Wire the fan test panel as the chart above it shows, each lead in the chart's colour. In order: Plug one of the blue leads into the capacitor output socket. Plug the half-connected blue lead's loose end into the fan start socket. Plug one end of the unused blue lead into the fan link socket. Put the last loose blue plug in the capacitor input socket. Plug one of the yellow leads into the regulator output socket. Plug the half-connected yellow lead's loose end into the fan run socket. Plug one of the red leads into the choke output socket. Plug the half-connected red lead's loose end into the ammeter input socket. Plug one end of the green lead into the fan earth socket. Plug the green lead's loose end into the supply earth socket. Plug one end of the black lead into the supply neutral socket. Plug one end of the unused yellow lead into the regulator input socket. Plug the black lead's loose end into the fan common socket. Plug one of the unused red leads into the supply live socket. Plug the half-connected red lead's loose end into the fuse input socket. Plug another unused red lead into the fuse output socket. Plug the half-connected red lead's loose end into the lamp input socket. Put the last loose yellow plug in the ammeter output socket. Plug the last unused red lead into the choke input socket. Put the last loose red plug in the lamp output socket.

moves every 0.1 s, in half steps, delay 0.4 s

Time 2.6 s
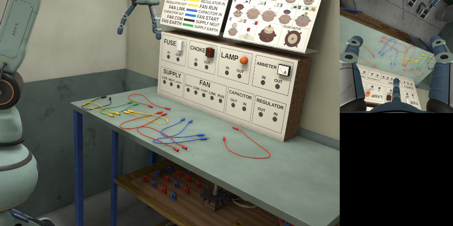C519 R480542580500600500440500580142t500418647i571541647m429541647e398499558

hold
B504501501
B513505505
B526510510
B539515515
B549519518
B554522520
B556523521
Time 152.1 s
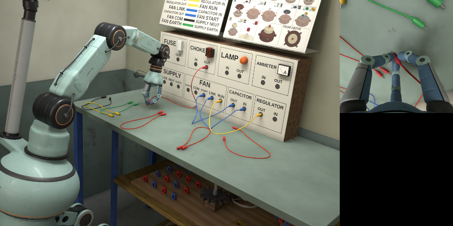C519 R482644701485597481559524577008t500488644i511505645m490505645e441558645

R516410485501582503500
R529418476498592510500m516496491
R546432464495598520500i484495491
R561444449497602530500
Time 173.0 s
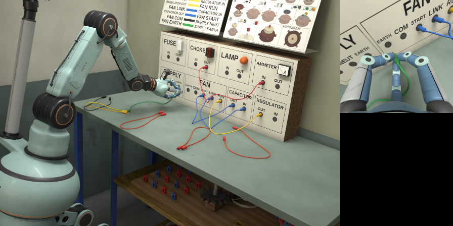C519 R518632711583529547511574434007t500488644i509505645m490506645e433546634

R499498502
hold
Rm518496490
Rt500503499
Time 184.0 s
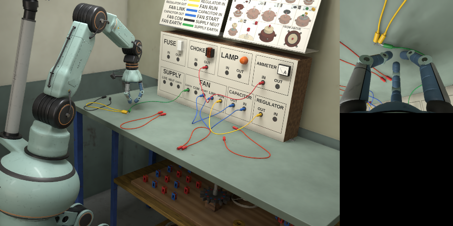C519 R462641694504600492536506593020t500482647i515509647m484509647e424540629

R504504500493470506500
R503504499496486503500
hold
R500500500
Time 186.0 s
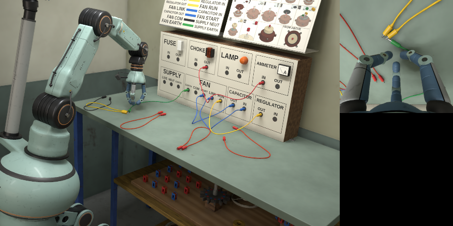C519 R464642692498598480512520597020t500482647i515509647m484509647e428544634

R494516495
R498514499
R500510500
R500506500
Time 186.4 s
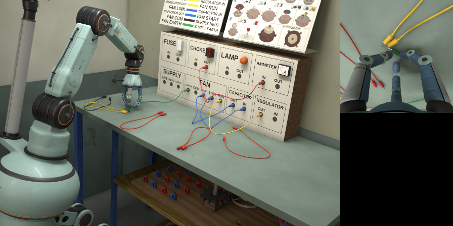C519 R460646689498598481511519598020t500482647i515509647m484509647e427542633

R500504500
hold
hold
R501502498
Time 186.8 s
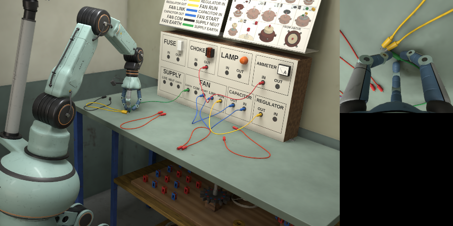C519 R460649688498598481511519598020t500482647i515509647m484509647e427543633

hold
R500504496
hold
R499504497
R499506497
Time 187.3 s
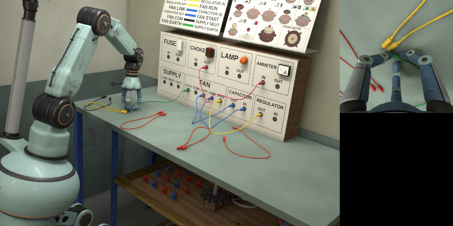C519 R460649688498598481511519598020t500482647i515509647m484509647e427543633

hold
R501504498
hold
hold
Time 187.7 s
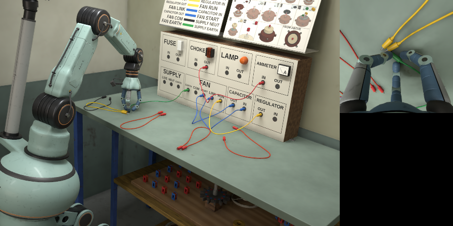C519 R459649687498598481511519598020t500482646i515509647m484509647e427543633

R500506500495500502500i495498500m504498500
R501506498490500502500
R501506498i495497500m505498500
Rm505497500
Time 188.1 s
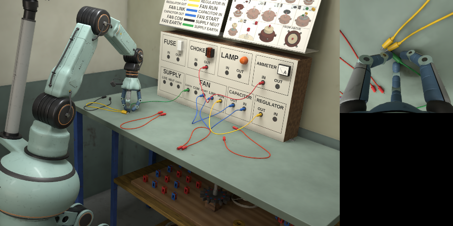C519 R460649687498598481511519598019t500482646i515509647m484509647e427542633

Rt500502499i497498498m503498498
Rt500505498i492496496m507496496
R499502497t500506498i491495495m508496495
R499496497
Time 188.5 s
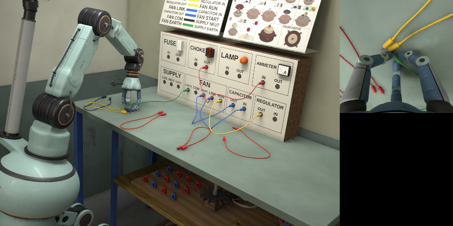C519 R460649687497597477511523597014t500483646i512507647m487507647e428544634

R500488500t500505498i491495495
R500482500t500506498i490494494m509495495
R500476500t500505498i489495494m511496494
R500476500i488495493m512496493
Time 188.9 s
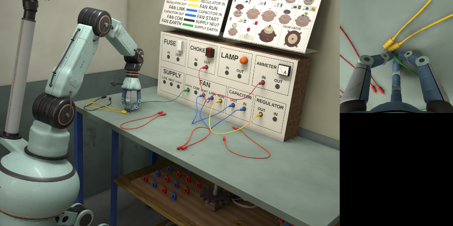C519 R459649687497597477511523597012t500484646i511506647m488506646e428544634

R500484500t500505497i487495493m513495493
Rt500506497i485494492m514495493
hold
R500500500t500506497m515495492
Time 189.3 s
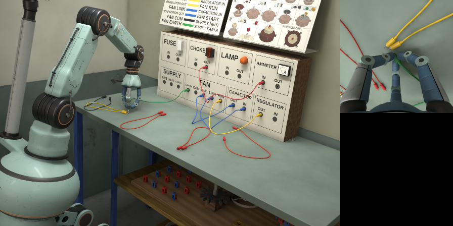C519 R459645687497597477511523597009t500487645i511505646m489505646e427543633

R500496500498498499500i484494491
R500480500494492499500m516495491
R499460502488482501500t500507497i483494490
R500434504478462499500
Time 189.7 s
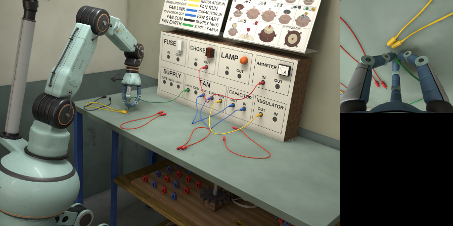C519 R459644687497597477511523597008t500488645i510504646m489505645e426542632

R500418504469442496500t500506497i483495490
R501416507460428492500m517495491
R506426511456422486500
R514444518457420478500m517496491
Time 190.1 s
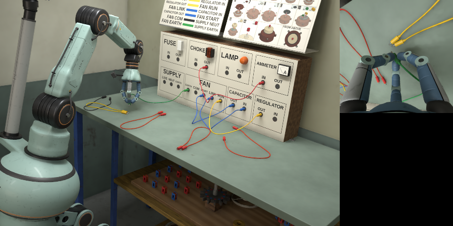C519 R460637687500596471501529596007t500488644i510505646m489505645e426542633

R521462521460416472500i483495490
R529480523464416468500
R536494526470416466500
R540502528473412472500i482495490
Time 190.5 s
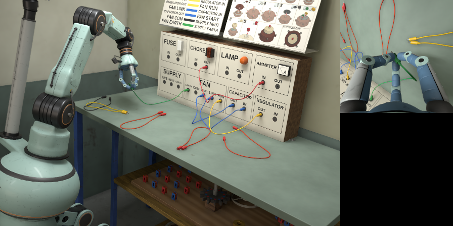C519 R461620688528583452458556572007t500488644i510505646m489505645e422543637

R542508528474410479500t500505498
R545508527475408486500
R546510528474406494500m518496491
R549510527471408495500t500504498
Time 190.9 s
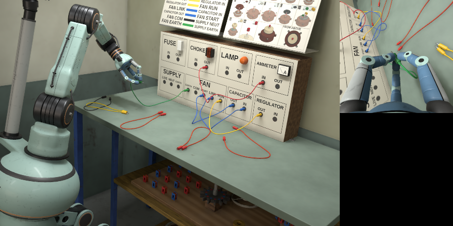C519 R470616694572560466444580522007t500489644i510505646m489505645e417542637

R548510529472416494500m518496490
R547514531473432492500
R548516534473450492500
R552520540476468491500i482496490
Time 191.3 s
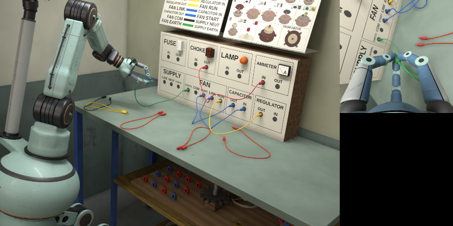C519 R480617702585551511454583469007t500489644i510505646m489506646e416536626

R556524546480484491500
R557532553486492491500
R557534553492496494500t500503498
R553534551
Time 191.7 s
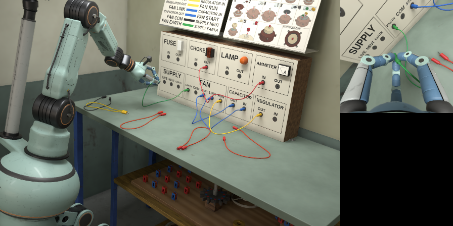C519 R490620710577551537480575437007t500489644i510505646m489506646e418535620

R549532547500502500500m518496490
R535524534500502500500
R520514518t500503499
R510506507
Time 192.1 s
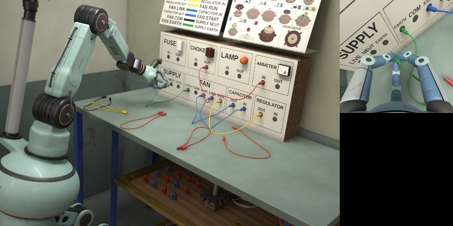C519 R502626721578551536487570429007t500488644i510506646m489506646e425541632

Rm518497490
hold
Ri481496489
hold
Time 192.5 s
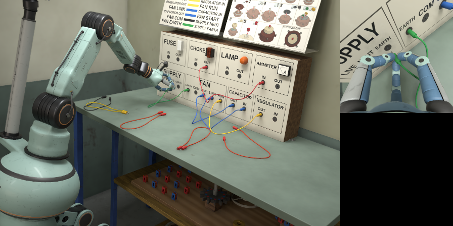C519 R509631727578551535487569429007t500488644i510505646m489506646e430548640

Rt500502499
R501500503501500498500
R505498509504500497500
R511496514504500497500
R512498512
R507500508
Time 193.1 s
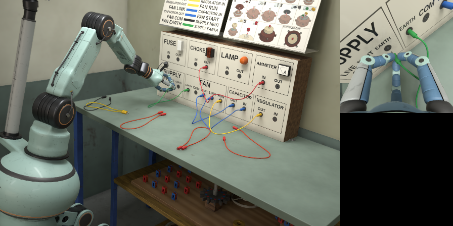C519 R509631727578551536487570429007t500488644i510506646m489506645e430548640

R505504504
R505504504
R504504506t500501499m519497490
R504500506
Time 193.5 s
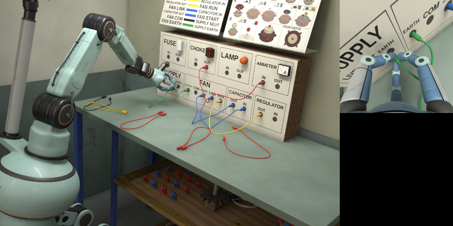C519 R511631729579549536488571431007t500488644i510506646m489506645e431550642

R506498505
R506500505
R505500504t500501500
hold
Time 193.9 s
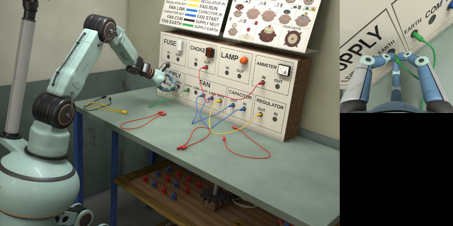C519 R512631730579549536488571431008t500488644i510506646m489506645e431551643

hold
hold
R509500509t500508496i471490479m527491481
R516500514t500513493i467487473m532488475
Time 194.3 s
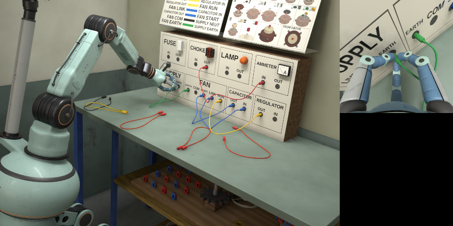C519 R513631731579549536488571430008t500488644i510506646m490506645e432551643

R518500517i466487473m532487475
R518502517i468488474m531488476
R514500513t500515490i472483477m527483478
R513502510501500498500t500514491
R507502503
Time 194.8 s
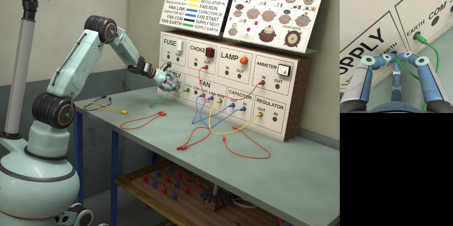C519 R514631732579549536488571431006t500490643i509506645m490507645e432552644

R499502497
R496502494
R496502494
Rt500515491i472485478m528485479
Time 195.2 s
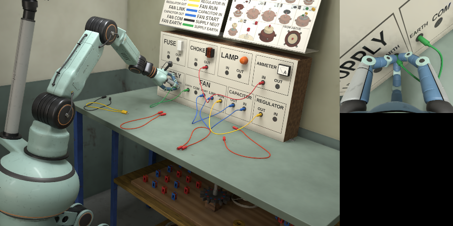C519 R515631733579549536488571431005t500493641i510507645m490507645e433553645

hold
hold
R498500499t500508496i485492491m515493491
R500500500t500500499i499500500m500500499
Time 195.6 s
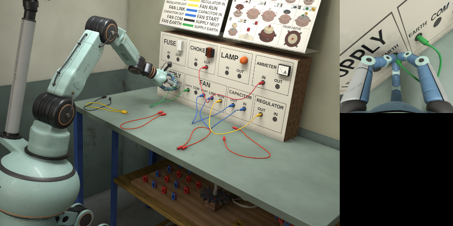C519 R514631733580548537489571431005t500491642i510505645m490505645e432552645

Rt500498500i502501500m498501500
Rt500500499i500500499m500500499
R497502496t500499500i501500499m499500499
R493500492t500497500i502501499m498501499
R478494485505502504500t500496501i503502500m497502500
R465488481512506512500t500497500
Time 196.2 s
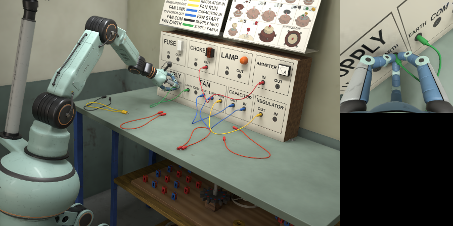C519 R514631733580548537489571431009t500490642i511506646m488506646e432552645

R451484482531520523500t500499501i504503501m497502501
R444486483549534536500t500497502m497502501
R443490484556540542500t500496503i503503501m498502501
R449492487557542542500t500495503m498502501
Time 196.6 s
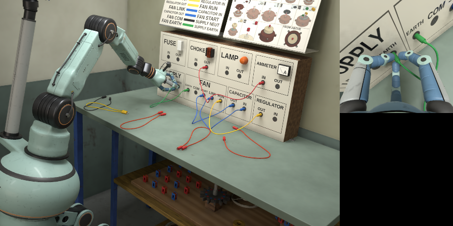C519 R512631731579549537487572432013t500487642i513506645m486507645e431551643

R454496490557546542500
R455496492557548542500t500497501
R457498493556548542500
R459498494553550542500t500501500i499500500m501500500
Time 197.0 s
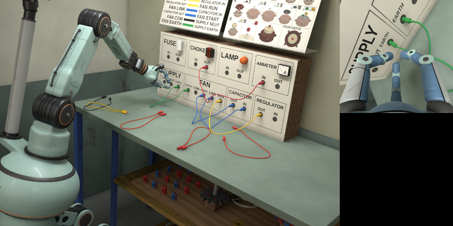C519 R500628727575555537457583463021t500483645i517509646m483509646e426545637

R462500496551550542500t500506498i493496497m507497497
R462500496553552542500t500503500i498499500m503499500
R460500495553554542500t500506497i492495496m508495496
R462500496549556543500t500498501i502501501m498501501
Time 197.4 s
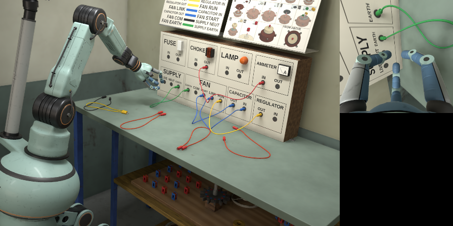C519 R490627725569562537429568518026t500479647i518510647m482510647e423541633

R464500496549558543500t500498501i502501501m498501501
R464500496549558543500
R466502497544558543500
R466502497544560543500
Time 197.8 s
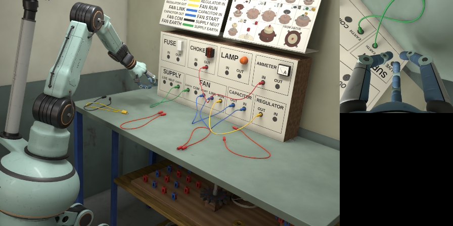C519 R482627724563568537431529566016t500484645i514508645m486508645e421539630

R464502496542562542500
R464502496540562541500
R466502497538564542500
R468502498538564542500
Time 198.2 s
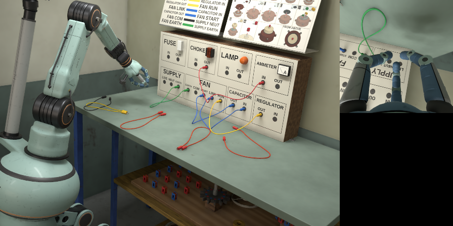C519 R474627723557575535465483592019t500482646i515509646m485509646e419538628

R466504497536564541500
R464504496533566542500
R465504499531566541500
R465504499529568542500
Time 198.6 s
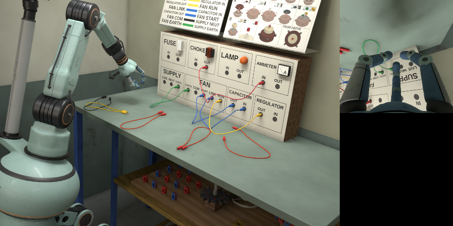C519 R466628723549580534520452585020t500482646i515509646m485509646e418537626

R463504498526570543500
R463506498524570542500
R463506498523570541500
R463506498521570541500
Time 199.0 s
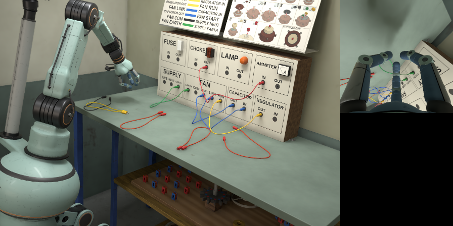C519 R458629722540585533570448549020t500482646i515509646m485509646e417536625

R463508498516572541500
R461510497514574542500
R459512498512574541500
R456512499510572540500
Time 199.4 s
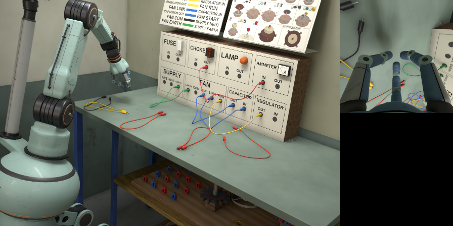C519 R449630722529590531595471495020t500482646i515509646m485509646e417536625

R453514500506572540500
R453518500501574540500
R453526500497572539500
R457532502495562533500
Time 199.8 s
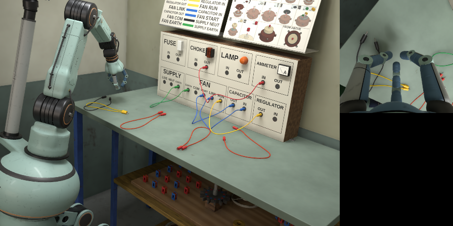C519 R441632721518594529582502442020t500482646i515509646m485509646e416536625

R473534505493544523500
R490530507494524513500
R499518506497510505500
R501504503499502502500
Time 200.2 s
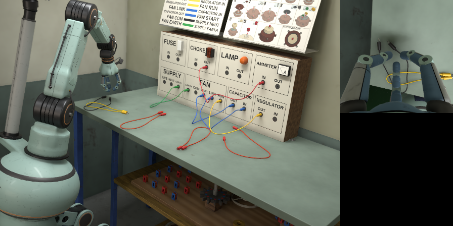C519 R430636721504597524536521409020t500482646i515509646m485509646e416537628

hold
R501500498
R502502501
R512510512
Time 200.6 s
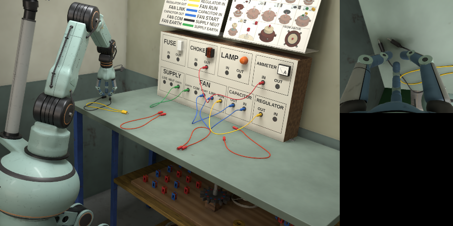C519 R426642722498598520512520403020t500482646i515509646m485509646e417540633

R520520523500498500500
R518524522
R511520514499498502500
R505516504
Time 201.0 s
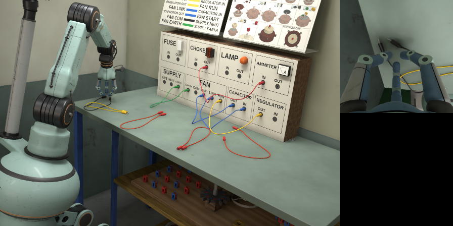C519 R427642722498598520513520403020t500482646i515509646m485509646e417540633

R502512501
R500510500
R500506500
R500504500
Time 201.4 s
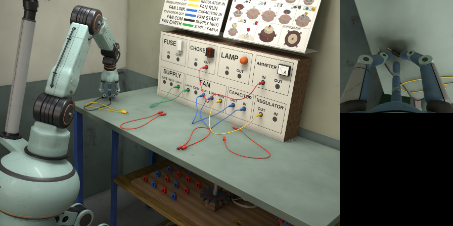C519 R430647726497598519514520403020t500482646i515509646m485509646e419543639

hold
hold
R501502503
Rt500500501
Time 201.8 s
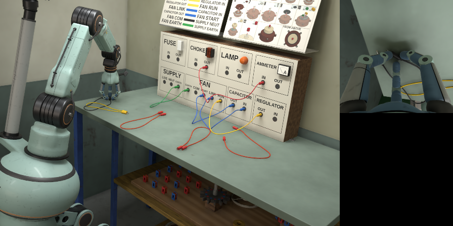C519 R430649726497598520514520403020t500482646i515509646m485509646e419544639

R498504504
R498504504
R500506504
R501506503498500499500
R499506502
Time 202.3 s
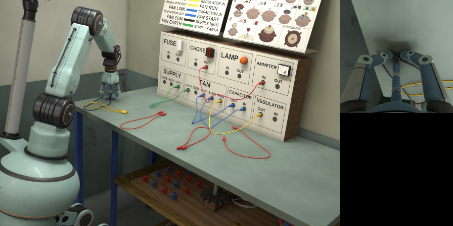C519 R430649727497598520514520403019t500482646i515509646m485509646e419544640

Rt500498501
R500506500
hold
hold
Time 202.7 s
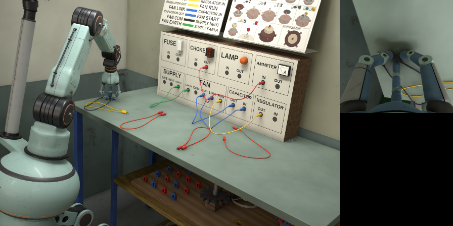C519 R430649727497598520514520403019t500483646i515509646m485509646e419545640

R500506500504500500500t500499500i496498500m503498500
R500508500508500502500t500499500
R500508500506500501500t500499500i496498500m503498500
Ri496498500m504498500
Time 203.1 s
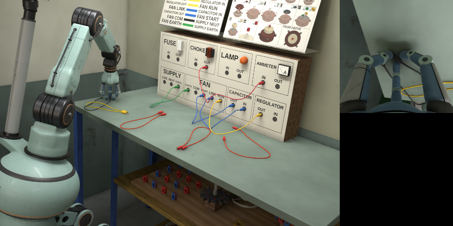C519 R430649728497598520514520403019t500483647i515509646m485509646e419545641

R499506502t500498501i501500500
Rt500500501i498499499m502499499
R499502502t500504498i493496496m506497496
R499498502
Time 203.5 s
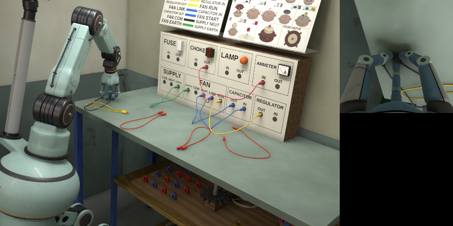C519 R430649728497597524514524404015t500483646i512507646m487507646e419544639

R499490502
R500480500t500504499i492496496m506497497
R500474500t500504499i491496496m508497497
R500474500i490495495m509496496
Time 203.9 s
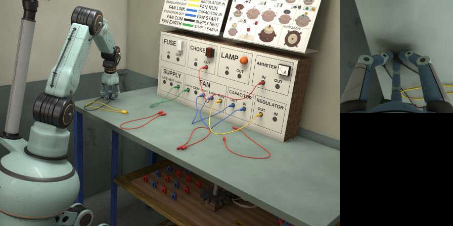C519 R430649728497597524514524404013t500484646i512507646m488507646e419544639

R500484500t500504498i489495494m511496494
R500494500t500505498i488495494m512496494
Rt500506497i487495493m513496493
Ri486494492m514495492
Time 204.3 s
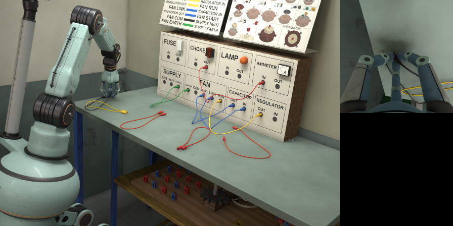C519 R430646728497597524514524404010t500486645i511506646m488505646e419543638

Rt500506497
R504496500t500506497i484494491m516494491
R516482499502502501500
R535470496506508505500t500506497i484494490
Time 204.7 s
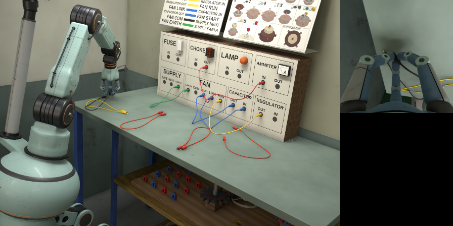C519 R430644728497597524514524404009t500487644i511505646m489505645e419542637

R565464493515522509500m516495491
R590464491526534515500
R596472492534542518500i484494491m517495491
R594480493535546519500
